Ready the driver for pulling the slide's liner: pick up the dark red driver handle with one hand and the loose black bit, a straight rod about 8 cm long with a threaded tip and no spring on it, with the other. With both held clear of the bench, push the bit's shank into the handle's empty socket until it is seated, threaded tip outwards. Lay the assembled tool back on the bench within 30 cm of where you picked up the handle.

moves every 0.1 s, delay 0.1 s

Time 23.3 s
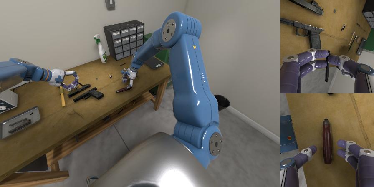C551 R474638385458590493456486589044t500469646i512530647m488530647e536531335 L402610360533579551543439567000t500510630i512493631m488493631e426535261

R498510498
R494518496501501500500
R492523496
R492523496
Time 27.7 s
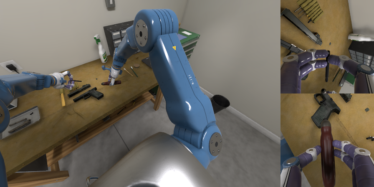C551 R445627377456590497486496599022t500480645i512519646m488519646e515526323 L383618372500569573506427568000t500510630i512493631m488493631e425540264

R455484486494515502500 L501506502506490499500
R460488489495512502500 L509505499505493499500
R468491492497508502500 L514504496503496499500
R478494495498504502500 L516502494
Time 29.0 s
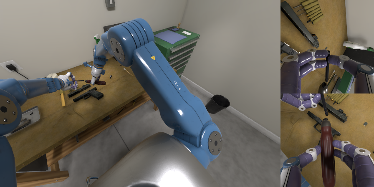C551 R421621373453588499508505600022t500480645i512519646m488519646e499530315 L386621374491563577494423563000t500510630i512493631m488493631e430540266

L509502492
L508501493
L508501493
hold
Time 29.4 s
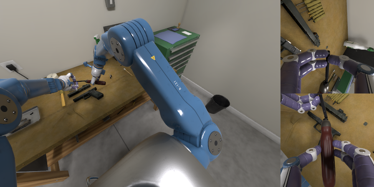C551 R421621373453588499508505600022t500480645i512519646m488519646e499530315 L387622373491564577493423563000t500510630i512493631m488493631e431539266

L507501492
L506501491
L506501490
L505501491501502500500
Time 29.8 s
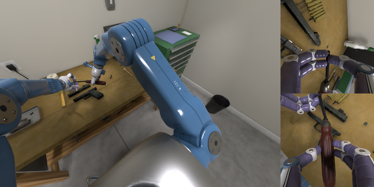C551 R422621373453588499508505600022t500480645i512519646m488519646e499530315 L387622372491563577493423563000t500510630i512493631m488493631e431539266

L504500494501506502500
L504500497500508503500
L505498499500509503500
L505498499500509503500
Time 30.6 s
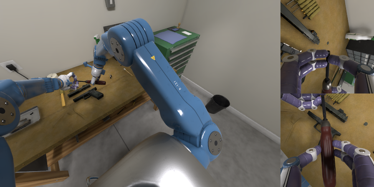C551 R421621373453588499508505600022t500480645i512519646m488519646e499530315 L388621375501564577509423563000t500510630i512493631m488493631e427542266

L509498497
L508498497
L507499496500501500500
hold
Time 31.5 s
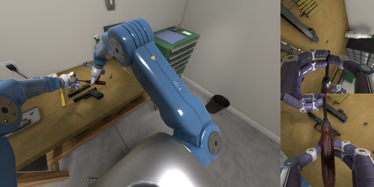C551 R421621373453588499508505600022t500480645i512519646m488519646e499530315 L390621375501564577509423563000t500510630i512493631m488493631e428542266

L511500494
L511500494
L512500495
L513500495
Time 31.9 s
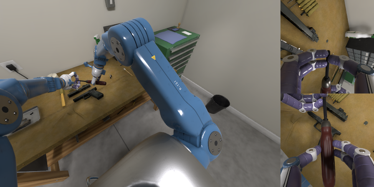C551 R422621373454589499508506600022t500480645i512519646m488519646e499530315 L391621375501563577509423563000t500510630i512494631m488493631e429541266

L514500495
Rt500528486m500478491
L511501495t500484487m500515490
hold
hold
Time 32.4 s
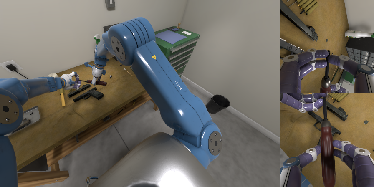C551 R423621373454589499508506600022t500480645i512519646m488519646e500529315 L392621375501563577510423563000t500510630i512494631m488493631e430541266

hold
L509501495
L507501495
L506500495
L504500495
L504500495
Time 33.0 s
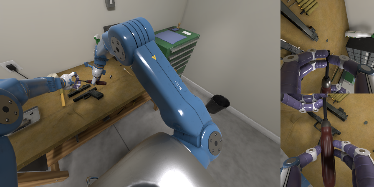C551 R422621373454589499508505600022t500480645i512519646m488519646e499530315 L391621375501563577509423563000t500510630i512494631m488493631e429541266

L503500495
L503499495
L503499495
L503499495
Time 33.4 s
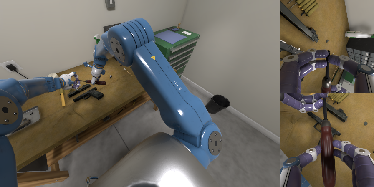C551 R422621373453588499508505600022t500480645i512519646m488519646e499530315 L390621375502564577509423563000t500510630i512494631m488493631e428542266

L503499495
L502499495
hold
L505499495
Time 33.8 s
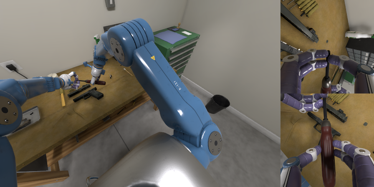C551 R421620373453588499508505600022t500480645i512519646m488519646e499530315 L390621375502564577510423563000t500510630i512494631m488493631e428542266

hold
R502498497
hold
hold
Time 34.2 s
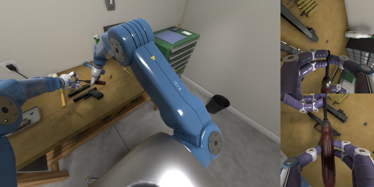C551 R421620373453588499508505600022t500480645i512519646m488519646e499530315 L390621375502564577509423563000t500510630i512494631m488493631e428542266

hold
Lt500486489i500512492m500512492
Lt500494496i500505497m500506497
Lt500501500i500499500m500499500
Lt500503500i500497500m500497500
Lt500505500i500495500m500495500
Lt500512501i500487500m500488500
Lt500508500i500489500m500490500
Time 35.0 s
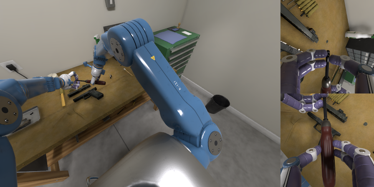C551 R421620373453588499508505600022t500480645i512519646m488519646e499530315 L390621375501564577509423563007t500514630i512490631m488489631e428542266

Li500492500
Lt500500499i500497500m500498500
hold
L504499494
L504496490
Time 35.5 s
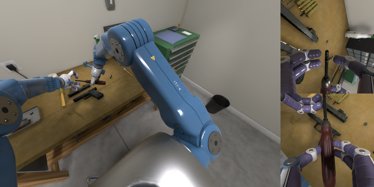C551 R421620373453588499508505600022t500480645i512519646m488519646e499530315 L390621375501564577509423563022t500520630i512481631m488481631e428542266

L503491484
R506500498501501500500 L501481475
R513503501501502500500 L497473467t500503500i500497500m500497500
R523508505503504499500 L493468462501500500500t500514502i500485502m500485502
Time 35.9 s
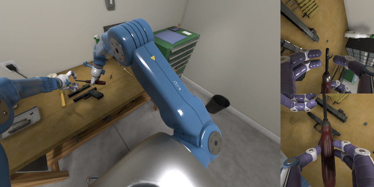C552 R422621373454589500509505599022t500480645i512519646m488519646e500529315 L389616369501563577509423563022t500520630i512481631m488481631e429533261

R533513510504505498500 L491469462t500517508i500477514m500476514
R541517513505507497500 L493476470t500520514
R547521516505508496500 L495482479
R547522517506509497500 L499491489t500507507
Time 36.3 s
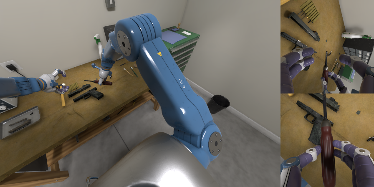C551 R434627378456590507516500599022t500480645i512519646m488519646e505527318 L385605358501563578509422562058t500536637i512461642m488461642e428524253

R547524517506508497500 Li500499501
R543526515505507497500 L503500497
R539530513504505498500
R531531509502503499500 Lt500501499
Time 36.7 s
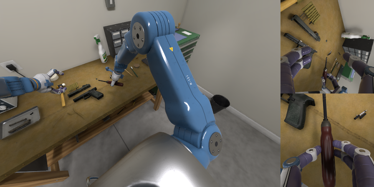C551 R454638387462590519527491596022t500480645i512519646m488519646e516528326 L384603355501563578509423563069t500543644i512457645m488457645e427522251

R523529506501502499500 Lt500501500
R515524503
R508517501
R504510499
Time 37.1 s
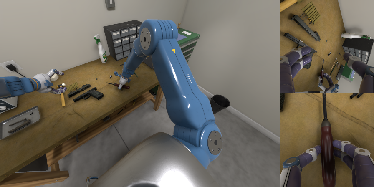C552 R462650390463590521530490595022t500480645i512519646m488519646e518534331 L384603355501563578509423563070t500544644i512457645m488457645e427522251

R503505498
R502501498
hold
hold
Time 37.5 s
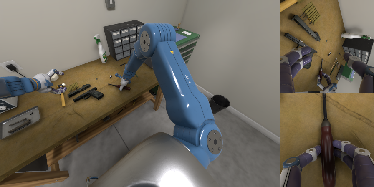C551 R463652390463591521530490595022t500480645i512519646m488519646e518535332 L384603355501563578509423563070t500544644i512457645m488457645e428522251

R501499498
hold
R501500498
hold
R501499498
hold
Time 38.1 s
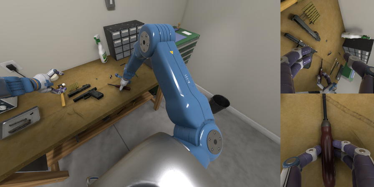C551 R463652390463591521530489595022t500480645i512519646m488519646e518535332 L384603355501563578509423563070t500544644i512457645m488457645e427522251

R501499498
Rt500524489i500481492m500481492
Rt500510496i500492497m500492497
Rt500499500i500501500m500501500
Rt500497500i500503500m500502500
Rt500496500i500504500m500504500
R501500498t500492500i500508500m500508500
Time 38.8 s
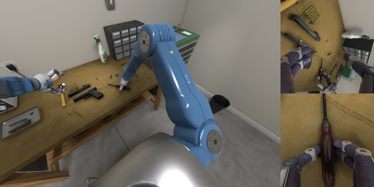C551 R463652390463591521530489595028t500477645i512522646m488522647e518535332 L384603355501563578509423563070t500544644i512457645m488457645e427522251

Rt500492500
Rt500495500i500505500m500505500
R502499498
R503496497
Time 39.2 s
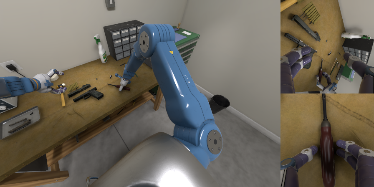C551 R463652390463591521530490595041t500470645i512528646m488529647e518535332 L384603355501563578509423563070t500544644i512457645m488457645e428522251

R505491497t500496500i500504500m500504500
R507482495t500484501i500516500m500516500
R509473494t500484501i500516500m500516500
R512462493i500513500m500513500
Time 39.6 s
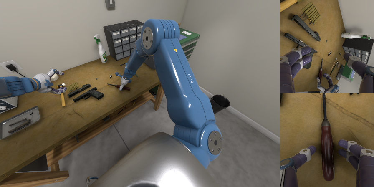C551 R465646388463590522530489595064t500459646i512539647m488539647e522530330 L384603355501563578509423563070t500544644i512457645m488457645e428522251

R513453493
R513451493
R512454494
R510463495500500499500
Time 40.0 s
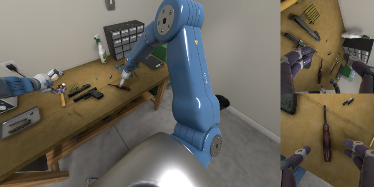C551 R469627386462590522529490595074t500454646i512545647m488545647e532519324 L384603355501563578509423563070t500544644i512457645m488457645e427522251

R508475496
R505487498
R504495499
hold
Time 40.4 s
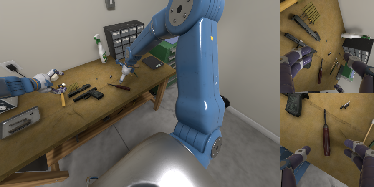C551 R470621385463590521529489595074t500454646i512545647m488545647e536515321 L384603355501563578509423563070t500544644i512457645m488457645e427522251

hold
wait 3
R504498500
hold
hold
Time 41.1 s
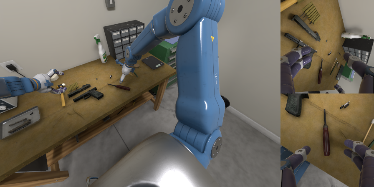C551 R471621386463590521529489595074t500454646i512545647m488545647e536515321 L384603355501563578509423563070t500544644i512457645m488457645e428522251

hold
hold
hold
hold
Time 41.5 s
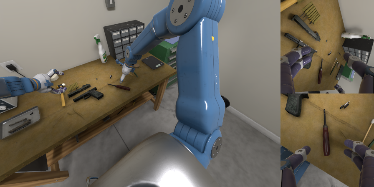C551 R471621386463590521529489595074t500454646i512545647m488545647e536515321 L384603355501563578509423563070t500544644i512457645m488457645e428522251

hold
hold
hold
hold
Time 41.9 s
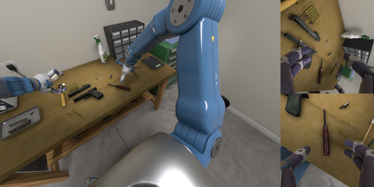C551 R471621386463590521529489595074t500454646i512545647m488545647e536515321 L384603355501563578509423563070t500544644i512457645m488457645e427522251

done
